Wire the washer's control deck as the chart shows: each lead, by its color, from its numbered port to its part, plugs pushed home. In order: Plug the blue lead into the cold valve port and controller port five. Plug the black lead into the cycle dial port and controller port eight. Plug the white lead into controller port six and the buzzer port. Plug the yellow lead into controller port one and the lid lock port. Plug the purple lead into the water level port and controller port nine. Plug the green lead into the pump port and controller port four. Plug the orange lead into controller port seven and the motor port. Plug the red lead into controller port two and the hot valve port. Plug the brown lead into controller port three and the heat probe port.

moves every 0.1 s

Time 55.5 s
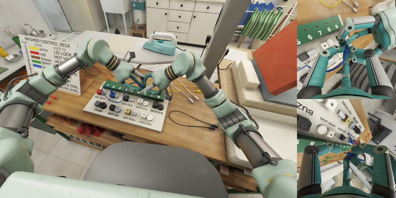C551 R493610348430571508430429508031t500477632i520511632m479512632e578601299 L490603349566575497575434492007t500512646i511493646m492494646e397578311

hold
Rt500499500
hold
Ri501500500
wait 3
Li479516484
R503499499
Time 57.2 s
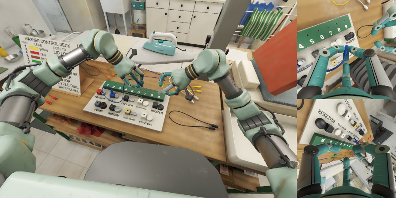C551 R516607345433574508426433506034t500475632i522512633m479512632e596597293 L486605358549587497587451491007t500512646i511493646m492494646e403569317

R572508473504492479500 L476508560503501541500t501478487i475518480m523517481
R571512470503490476500 L477513553503501537500t501475484i473520476m526518477
R570514469502489474500 L482519540502501529500t501474483i471520475m527519476
R570514469502488473500e539467479 L488525525502500519500t501474483
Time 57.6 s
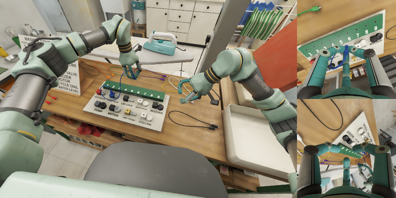C551 R540611335454588506411454495034t500475633i522512633m479512632e612586285 L477610376509600499599491489007t500512646i511494646m492494646e422553326

R569515470501488473500 L493530512501500510500t501474483
R568516470500488474500 L496528504
R567516471499488475500 L498522500t501479488i477517482m521515484
R560518473499489477500 L499514499t501481489i480516484m518514486
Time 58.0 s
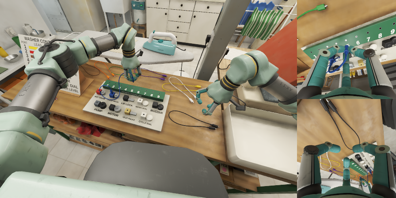C551 R565616326481598502403482482034t500475632i522512633m479512632e625576277 L475619380500600499599500488007t500512646i511494646m492494646e427556328

R550520477499491481500 L500507498501500500500t501481489
R534520484499494487500 L500502498t501481489
R519517491499497492500
R507512496
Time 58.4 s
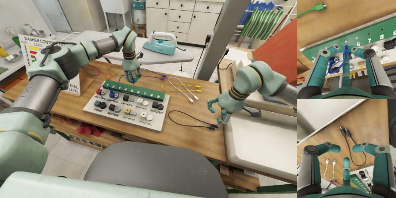C551 R579623320499600500404499474034t500475633i522512633m479512632e630572270 L475621380500600500599500489007t500513646i511494646m492494646e427558328

hold
hold
hold
hold
hold
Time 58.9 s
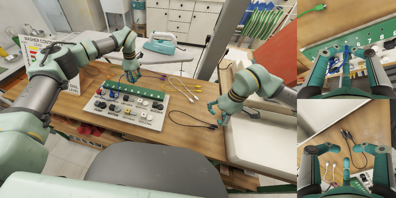C551 R580625320500600500404500474034t500475632i522512633m479512632e630573270 L475621380500600500599500488007t500513646i511494646m492494646e427557328

hold
Lt501480489m518514487
hold
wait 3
R498499499 L498499498t501479488
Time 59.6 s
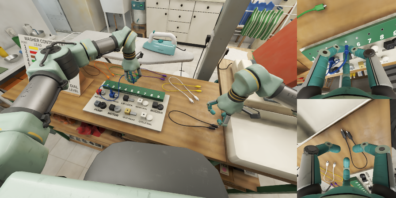C551 R580625320500600500404500474034t500475632i522512633m479512632e630573270 L475621380500600500599500488007t500513647i511494646m492494646e427557328

L497499498
hold
R498498499 L498499499
hold
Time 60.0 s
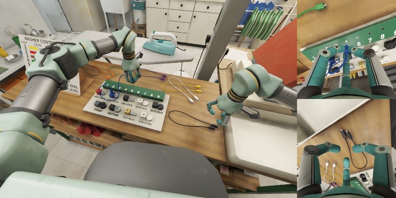C551 R580625320500600500404500474034t500475633i522512633m479512632e630573270 L475621380500600500599500489007t500513647i511494646m492494646e427558327

hold
hold
L499502498500500501500t501479488i480516484m517514487
L499505498
L499511498501500502500
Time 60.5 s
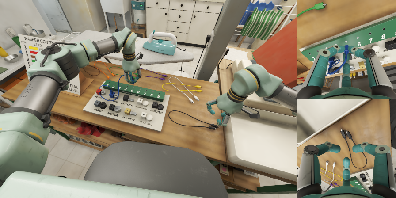C551 R579625320500600500404500474034t500475633i522512633m479512632e629573270 L475622380499600500599501488007t500513647i511494646m492495646e427558328

L499515498501500502500
L499518498
L499518498501500501500
L499516499t501479488m517513488
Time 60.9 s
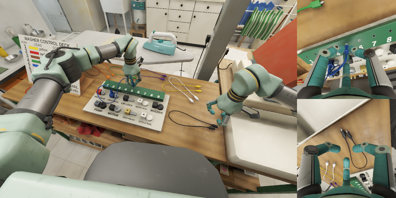C551 R579625320500600500404500474034t500475632i522512633m479512632e629573270 L475628379497600501599503489007t500513647i511494646m492495646e428561327

R499499499 L499513499t501479488
L499511499t501479488
L499512498t501476485i477518481m519515485
L499512498t501474483i474519478m522516482
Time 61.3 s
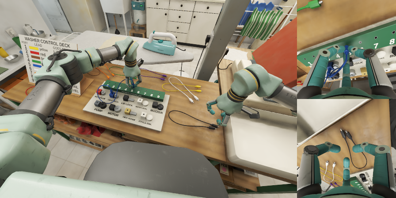C551 R580625320500600500404500474034t500475632i522512633m479512632e629573271 L475631380497600502599503488007t500512646i511494645m492495646e428563328

L499512498t501472481i472520475m525518479
Lt501473483m524518480
Lt501474483i472521476
Lt501474483
Lt501474483
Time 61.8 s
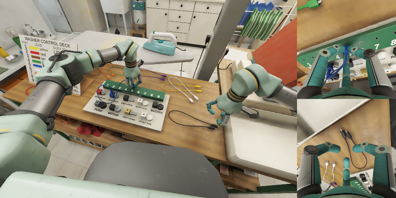C551 R580625320500600500404500474034t500475633i522512633m479512632e629573271 L475632380497600502599503489006t500512646i511494645m492494646e428564328

Lt501474483
Lt501474483
R497501500500499500500t500501500i498499499m501499500 Lt501486493i485512490m513510492
R492506500500498500500t500504498i495497497m504498498 L499506499t500499500i499500500m501500500
R483514499500496500500t500501500i498499500m501499500 L499505499t500501500i501499500m499499500
R473523499500493500500t500502499i497498499m503498499 L499503498t500503500i502499500m498499500
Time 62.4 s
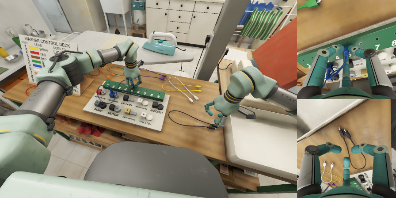C551 R577628320500600500404500471028t500477632i519511632m481511632e628574272 L475633380497600501599503488011t500514647i512492646m490493646e429564328

R467529499500491500500t500499501i501501501m499500501 Lt500504499i503499499m497499499
R464533497500491500500 L499496498t500507500i506497500m493497500
R469533497500493500500m499501501 L499495498i506497501m492496500
R477531497501495500500i501501501 L499493498i503498501m494497500
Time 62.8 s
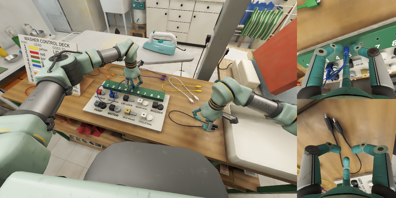C551 R566639319500600500408500462029t500477632i519511632m480511632e623581277 L475633379497600501599503488024t500521646i518489646m483490646e428564327

R487527498501497500500t500505500i496498500m504498500 L499487498m497499500
R494522499i496498500 L499478499
R498516499t500505500i496498500m504498500 L500466499t500504500i504498500m497498500e503484503
R499509499t500504500i496498500m504498500 L500456499
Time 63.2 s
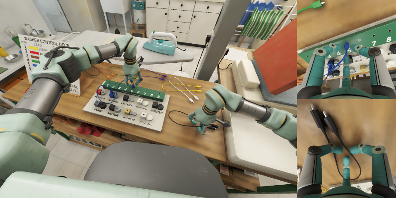C551 R563647319500600500408500460020t500482632i516509632m484509632e620587277 L475625379497600501599503488030t500523646i520488646m480488646e428561327

R500504499500500500500t500503500i496498500m504498500 L499452499
Rt500503500i496497500m504498500 L499457499
Rt500504500i496497500m504498500 L499470498
Rt500504500i496497500m504497500 L499483498
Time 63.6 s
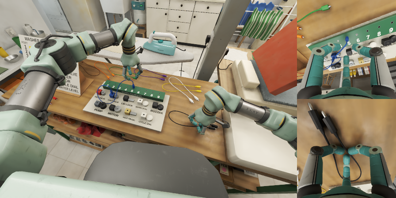C551 R564648319500600500408500460010t500487633i511506633m489507632e620588277 L475613380497600501599503488034t500525646i522487646m479487646e427553328

Rt500504500i496498500m504497500
Rt500504500i496498500m504497500
R498499499500502500500t500505500i495497500m505498500
R495499497500506500500t500505500m505497500
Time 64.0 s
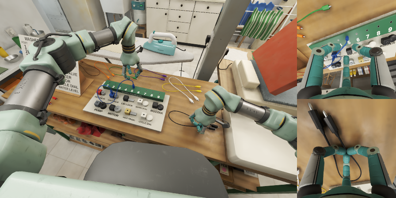C551 R563648319500600500408500461003t500490634i508505634m492504634e620588277 L475612379497600501599503488034t500525646i522487646m479487646e427552328

R490498495500513500500t500506499i494497499m506497499
R485498491500521500500t500503498i496498497m504498497e492507506
R480498489500528500500t500506495i492496494m507496494e491504509
R477498488500532500500t500507495i491495493m509495493e490502511
